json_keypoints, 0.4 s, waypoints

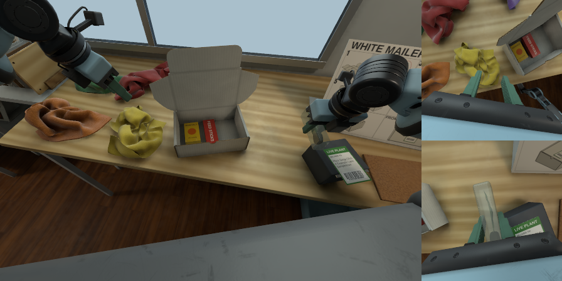R 463 -358 900, 25 -5 -97, -19 -98 0, 28. L 578 177 1006, 26 -21 -94, -68 -73 -3, 44. Base. Camera 192 -10 1284, 58 -8 -81, -14 -99 0
{"right": {"points": [432.9, -352.4, 1015.4, 467.9, -335.0, 899.5, 458.9, -381.8, 899.5]}, "left": {"points": [546.7, 201.3, 1119.1, 556.1, 153.3, 1004.9, 599.8, 199.9, 1006.8]}, "base": [0.0, 0.0, 0.000]}

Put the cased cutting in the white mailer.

{"right": {"points": [510.5, -210.0, 1012.2, 542.2, -188.3, 896.4, 541.0, -232.6, 896.2]}, "left": {"points": [546.6, 201.7, 1118.9, 556.1, 153.5, 1004.8, 599.8, 200.1, 1006.6]}, "base": [0.0, 0.1, 0.000]}
